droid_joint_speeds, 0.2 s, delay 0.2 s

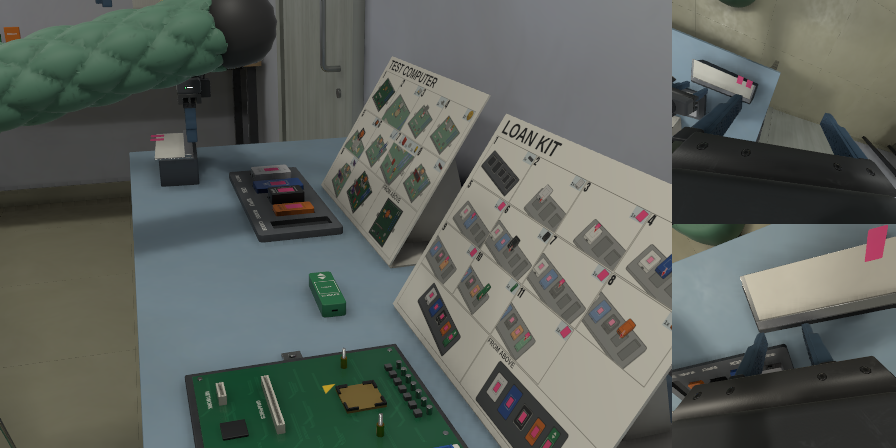R joints 103 7 -97 98 -78 82 -79, 647 231 101, 0 0 -100, 19 98 0, 49. L joints 7 115 14 116 122 -96 29, 532 519 358, 0 0 -100, 0 100 0, 110. Torso joints 503. Camera 323 -1234 466, 38 85 -36, 91 -41 0

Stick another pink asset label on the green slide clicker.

[0.02, -0.37, 0.05, -0.27, 0.05, 0.03, 0.10, 0.55, -0.01, 0.01, 0.01, 0.00, 0.01, 0.00, 0.00, 0.00, -0.002]
